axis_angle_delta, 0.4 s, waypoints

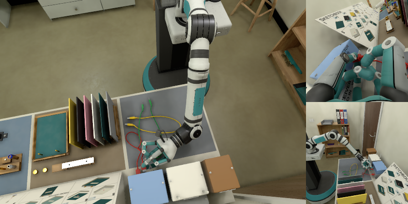R 766 -370 93, 41 -91 -7, -2 7 -100, 7, tips 0 -10 148, 26 -8 108, 6 10 147, -6 11 148, 20 7 93. Base. Camera 859 -324 927, -40 4 -91, 19 98 -4

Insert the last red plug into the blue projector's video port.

position: 0.6 -0.2 0.1; rotation: 0.02 -0.23 0.97 3.1; gripper: 0.0; thumb: 0.0 1.9 -1.1; index: 0.0 0.0 0.0; middle: -0.8 -1.3 -0.8; ring: 0.7 -1.2 -0.8; little: 0.0 0.0 0.0
base: 0.0 0.0 0.0
